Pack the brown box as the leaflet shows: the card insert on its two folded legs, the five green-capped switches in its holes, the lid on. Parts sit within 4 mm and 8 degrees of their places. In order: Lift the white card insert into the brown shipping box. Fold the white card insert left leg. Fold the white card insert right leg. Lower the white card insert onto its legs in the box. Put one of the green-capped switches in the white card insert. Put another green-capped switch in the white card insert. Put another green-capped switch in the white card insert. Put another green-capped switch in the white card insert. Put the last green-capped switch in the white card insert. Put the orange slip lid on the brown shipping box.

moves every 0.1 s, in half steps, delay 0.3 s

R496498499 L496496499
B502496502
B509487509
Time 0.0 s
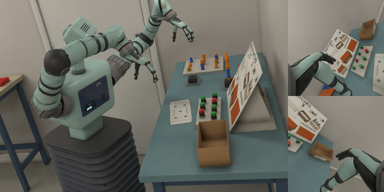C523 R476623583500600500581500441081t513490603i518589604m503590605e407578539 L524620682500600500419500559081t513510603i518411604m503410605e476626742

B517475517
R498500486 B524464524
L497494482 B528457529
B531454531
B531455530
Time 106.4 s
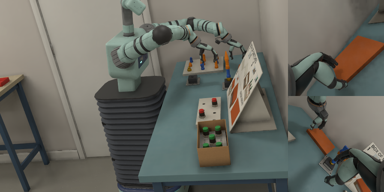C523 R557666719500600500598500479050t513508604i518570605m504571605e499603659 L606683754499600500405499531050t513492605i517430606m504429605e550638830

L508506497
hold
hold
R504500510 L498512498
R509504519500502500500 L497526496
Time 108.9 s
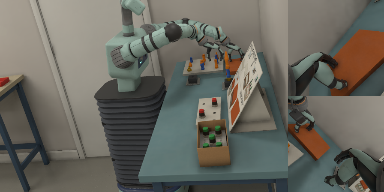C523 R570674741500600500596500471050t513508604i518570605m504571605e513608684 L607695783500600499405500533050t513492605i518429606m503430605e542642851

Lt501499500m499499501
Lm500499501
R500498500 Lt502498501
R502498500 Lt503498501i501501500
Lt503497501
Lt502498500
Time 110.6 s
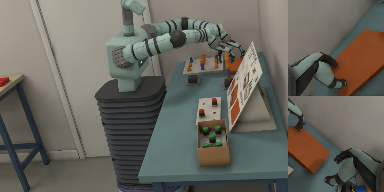C523 R585680741502600508594501466050t513508604i518570605m504571605e516619687 L609692787499600496405500531047t513490604i517431605m504430605e541640853

R509512494504502497500 L509496515494498501500
R523526490508504497500 L517496532488496504500
R527532489510506496500 L520496537487494504500
R527530489512506496500 L522496535487494504500
R527530489511506494500 L522494535487494504500
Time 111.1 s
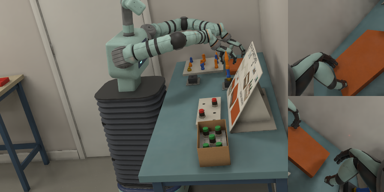C523 R588683740504599510594500465050t513508604i518570605m504571605e516621688 L611692789498600493405500530050t513492604i518430605m504430605e540640854

R523528490509506494500 L518494534488494502500
R513516494 L510496521492496501500
hold
hold
R495496497
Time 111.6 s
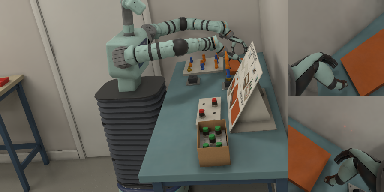C523 R596691738508598519592500460050t513508604i518570605m504571605e517630688 L617691799495598480403500525050t513492604i518430605m504430605e537641858

hold
hold
hold
R494496499 L497496496
hold
hold
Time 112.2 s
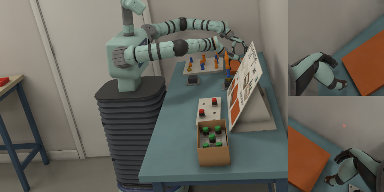C523 R596691738508598519592500460050t513508604i518570605m504571605e517631688 L617691799495598480403500525050t513492604i518430605m504430605e537641858

L496496499
hold
R498506500 L496506499
R500522502 L496522499
R501532504 L495530497
R501530504 L497528496
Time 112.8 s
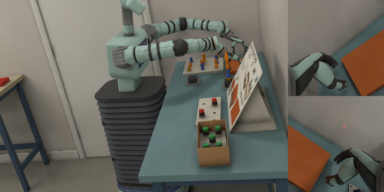C523 R596692738508598519592500460050t513508604i518570605m504571605e517630688 L617692799495598480403500525050t513492604i518430605m504430605e537641858

R499522504 L495522495
R499512504 L494512491
R499504506 L494504489
R500500510 L492498489
R500496510 L492496489
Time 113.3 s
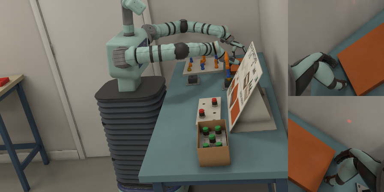C523 R597699739508598519592500460050t513508604i518570605m504571605e518636691 L617699798495598480403500525050t513492604i518430605m504430605e537645857

R499496508 L494496491
R499496506 L494496491
hold
R496490503 L497490494
R496480501 L497480494t503501501i502500501
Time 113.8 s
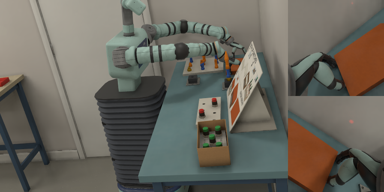C523 R597700742508598519592500460049t511509604i517570605m504571605e518637694 L616700796495598480403500525050t511492604i517429605m504430605e538645856

R496462501t503499500 L493462495t504501501
R492440503t504499500e499464496 L489440496
R488422504502500500500t504499501i502500501e499452494 L487422496t504501500i502500500
R487412504t505499501 L487410496500502500500
R480414503 L481414495t505501500
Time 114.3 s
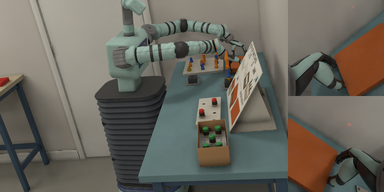C523 R597695742508598519591500460050t511509604i517571605m504571605e518635693 L615695795495598480403500525050t511492605i517429606m504430605e538643857

R473424498 L472424491i502500500
R460440493t504499500i501501500 L457440483
R446460483500496500500t502504500i501498500m500498500 L439458476498498500500t505501500
R433478477t502509499i500495499m500497499 L424476468498496500500i502500500
R424488470502496502500t502511499i500493499m500496500 L415488464
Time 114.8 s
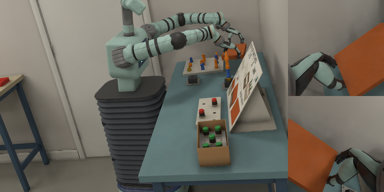C523 R593674741509598519591500459050t511508605i517570606m504571605e517621688 L611674795495598480403500525050t512492605i517429606m504430605e536633860

R418494469502494502500t503507499i501494499m500499500 L409494463500498502500
R418498469500494502500t503501500i501497500e471478446 L409496463500496502500t505500500
R418498469t502497500i502499500m500502500e470476452 L409496463
R418496469500496502500i502500500 L409498463498498502500
R424498472500494502500t503496500i502501500 L415500466498496502500
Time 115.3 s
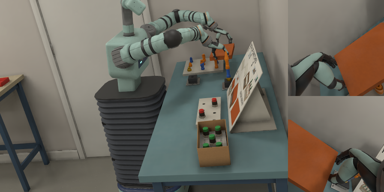C523 R574670733509598519593499463039t510516604i516568605m504567605e510613672 L590670788496598480402501521050t512493604i518430605m504430605e531628866

R437496478m500501500 L430496471t506500500
R457498487500496502500t502495501 L454496479
R479498497i502501500 L478496490500500502500
hold
hold
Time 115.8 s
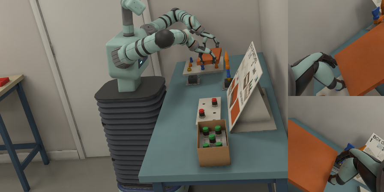C523 R555670725508598520594499465042t510514604i516568605m504569605e501608659 L570670780497598480402501518050t512492604i518430605m504430605e529625866

Rm500501500 L495498495t506499500
R496496503 Li501499499
Rt503497500
B500499500
Li501499500 B500494500
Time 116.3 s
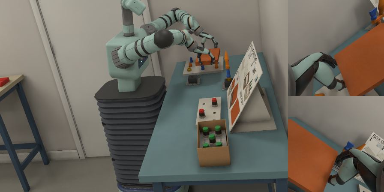C523 R554670725507598519594500466045t510512604i516569605m504570605e500607658 L568670780497598480402500518050t512492604i518430605m504430605e530625866

B500488500
Lt507500501i501499501 B499481501
B499475501
B499469500
B499463500
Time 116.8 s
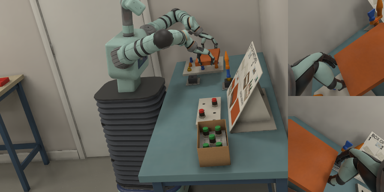C523 R553670722507598519594500466046t510511604i516569605m504570605e499607655 L567670777496598480402500518050t512492604i518429605m504430605e529625863

Lt507500500 B499458501
B499453501
Li501500500 B499448501
B499444501
B499440501
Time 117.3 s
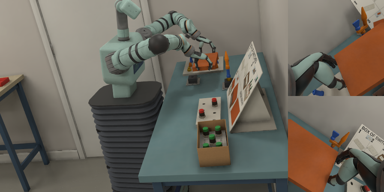C523 R547670703507598519594500466046t510511604i516569605m504570605e493607638 L561670758496598480402500518050t512492605i518429605m504430605e523625846

Lt507500499 B498436501
B498434502
B498432502
B498430501
B498429501
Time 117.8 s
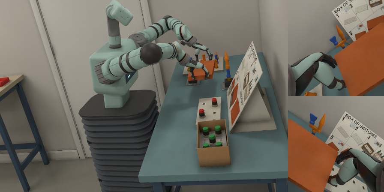C523 R536670672507598519594500467046t510511604i516569605m504570605e484607608 L550670727496598480402500518050t512492604i518429605m504430605e513625816

B499428501
Li501499500 B499428502
B498429502
Lt508499501 B498431501
B498433501
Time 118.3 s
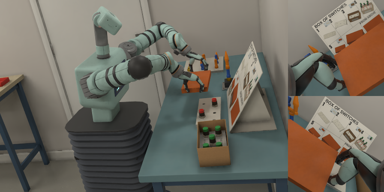C523 R524670635507598520594500467046t510511604i516569605m504570605e472607571 L538670690497598480401500517050t512492604i518430605m504430605e500625780

B498434501
B499438501
B499441501
B499445501
B499450501
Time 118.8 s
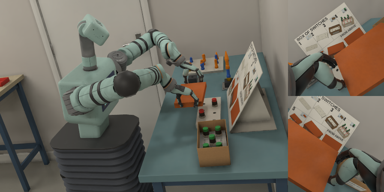C523 R513670600507598520595500468046t510511604i516569605m504570605e461607535 L526670655497598480401500517050t513492605i518429605m504430605e487625744

B499455501
B499459501
B499465501
B499471501
B499477501
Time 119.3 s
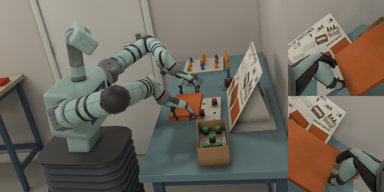C523 R505670573507598520595500468046t510511604i516569605m504570605e453607507 L518670628497598480401500516050t513492605i518429605m504430605e479625716

B499483500
B500490500
hold
hold
hold
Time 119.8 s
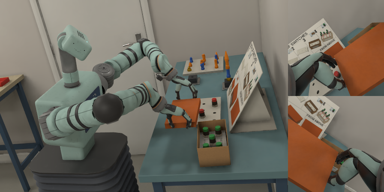C523 R501670560507598520595500468046t510511604i516569605m504570605e449607493 L514670615497598480401500516050t513492605i518429605m504430605e474625702

hold
hold
hold
R524498474500498500500 L521498466500498500500
R554500448500496500500 L547498441498496500500
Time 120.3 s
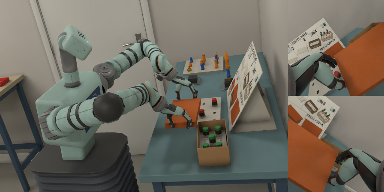C523 R501670561507598519595500468046t510511604i516569605m504570605e449607492 L514670616497598480401500516050t513492605i518429605m504430605e473625701

R566500436502494500500 L555500430498494500500t508499499
R564500434502494500500 L555500430
R560500435 L553498430500496498500
R560498437500496498500 L552496433500494498500
R561496439500494498500 L552496433500494498500
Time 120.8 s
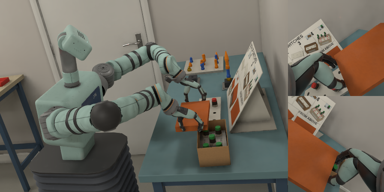C523 R513671549506598520596501471046t510511604i516570605m504570605e446611487 L524671605497598480401499513050t513492604i518429605m504430605e482629692

R559498441500494500500 L550498435
R547498456 L538498449498496498500t508499501
R530498473502498498500 L525498465
R512498488 L511496480
Lt507500500
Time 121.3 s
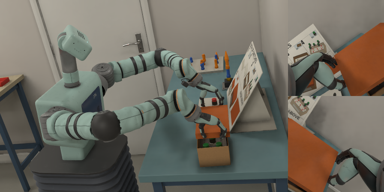C523 R530671532504598520597501475047t510511604i516570605m504570605e446617484 L539671588497598480401499510050t513492604i518429605m504430605e493633672

hold
hold
R489496518497498507500 L486506511495498507500
R482496527494496513500 L477516520492496513500t506499500
R481500521494496513500 L478520512492498515500
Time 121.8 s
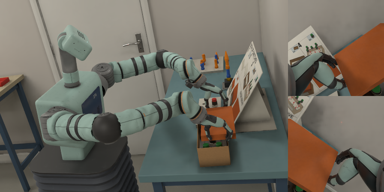C523 R533671529505598520597501475047t510511604i516570605m504570605e446619484 L542671585498598480400500509050t513492604i518429605m504430605e495634667

R483506507494498513500 L481520497494498513500i500500501
R488514500497500509500 L488520490497500509500
R494518499 L492520491
R492512499 L490512489
R485504496 L486504488i500500499
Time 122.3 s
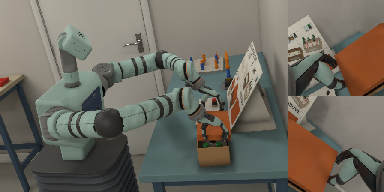C523 R529673531494599515597509476047t510511604i516570605m504570605e448617487 L537676588488596475401490508050t513492604i518429606m504430605e494636671

R483500495 L484498487
R483498495 L482498487500498498500
R488506498503500493500 L486500490501498494500
R490516500504498487500 L490502491504500487500t506500501
R490522502506498485500e489514486 L491504493506500485500
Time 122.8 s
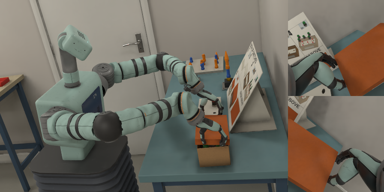C523 R527676529494599515597510476047t510511604i516570605m504570605e447619485 L535679585487596475401489508050t513492604i517430605m504430605e494638670

R492520501506500485500 L491506495504498485500
R492512503505500491500 Li501499500
R495502505
L497498496500500500500
Lt506500499
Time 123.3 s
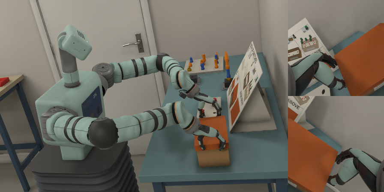C523 R525680528505598518597500476047t510511604i517570605m504570605e443621480 L534681585499598478400500507050t513492605i517430605m504430605e494639670

R497498505
R497506505502498502500 L497504496500500502500
R497512505503498504500 L497512496
R497512505 L497512496500500502500
R497510505 L497510496
R497506505 L495506497
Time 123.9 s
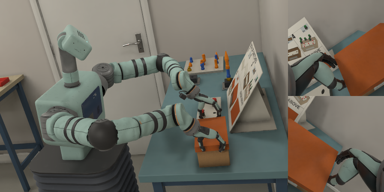C523 R525682528504598520597501476047t510511604i517570605m504570605e443622480 L534682585498598479400500508050t513492604i518429605m504430605e494639669

R497502505 Lt506499500
hold
L497500496i501501501
Lt506500501
hold
Ri501500500 L498500498t506503501i501498500m500497501
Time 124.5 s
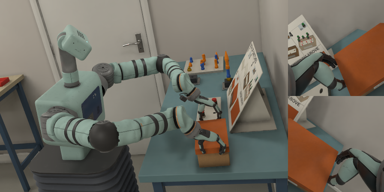C523 R525684528504598520597501476047t510511604i517570605m504570605e443624480 L534684585497598479400499508050t513492604i518429606m504430605e494641669

R496498499t502497500m500501500 L499500504t506504500i501497499m500497500
R494498489t502496500i501502500m500502500 L498498512i501496500
R493494481t502495500i501503500m500503500 L499494518t504503500i500498500
R492486475 L500486524t501502500
R494470475 L500470526t496500500i499501500
R492452479 L500452524t495499500
R480438491 L487438518t495499500
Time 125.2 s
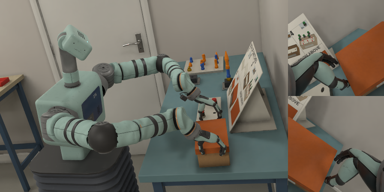C523 R525684526503598520597501477052t512507604i518572605m504572605e442624479 L534684587497598479400499508057t518495605i519426606m504427605e493641671

R470430501 L472430515
R464428504 L466428514
R464428506 L466428514
R464428506 L466428514
R468432505 L470432513
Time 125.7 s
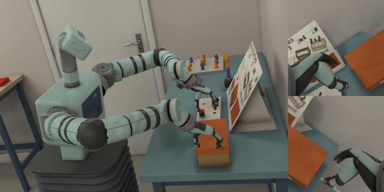C523 R521671522504598520597501477055t513505604i518573605m504573605e436617475 L532671593498598478400499508056t513495605i518426606m504427605e491633677

R480458503 L479456508
R492484501
hold
L500498500
hold
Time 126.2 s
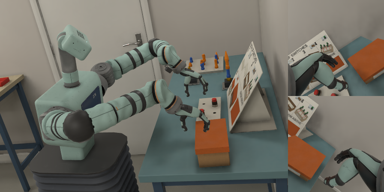C523 R513655523504598520597501477055t513505604i518573605m504573605e429608473 L524655596498598479400499508056t513495605i518426606m504427605e488622681

hold
L496496503
R496498503 L496496503
hold
hold
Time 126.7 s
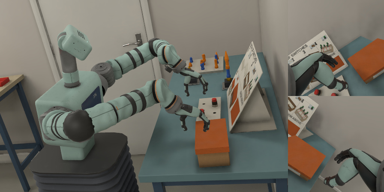C523 R513654523503598520597501477055t513505604i518573605m504573605e429608473 L524655596497598479400499508056t513495605i518426606m504427605e488622681

R498496500
hold
hold
hold
hold
